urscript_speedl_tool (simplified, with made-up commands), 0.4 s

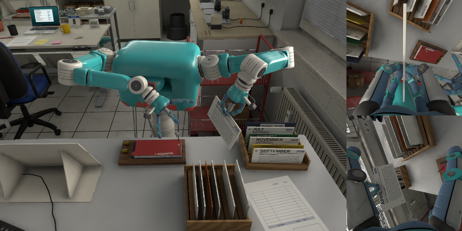R 5 612 834, 72 62 -31, -6 50 87, 126, tips 0 -95 108, 95 0 109, 0 95 109, -96 0 108. L 200 581 843, -31 95 9, -40 -5 -92, 5, tips 0 9 122, 9 0 122, 0 -9 122, -8 0 123. Base. Camera 1583, -1 57 82, 100 2 0

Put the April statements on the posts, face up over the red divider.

right: speedl(in_tool([-0.022, -0.022, 0.051, 0.06, -0.37, -0.38]), a=5)
right: rq_move(0)
right: set_thumb([0.000, 0.000, 0.000])
right: set_index([0.000, 0.000, 0.000])
right: set_middle([0.000, 0.000, 0.000])
right: set_ring([0.000, 0.000, 0.000])
left: speedl(in_tool([-0.162, 0.147, 0.065, -0.14, -0.30, 1.14]), a=5)
left: rq_move(255)
left: set_thumb([0.000, 0.000, 0.000])
left: set_index([0.000, 0.000, 0.000])
left: set_middle([0.000, 0.000, 0.000])
left: set_ring([0.000, 0.000, 0.000])
set_base([0.000, 0.000, 0.000])
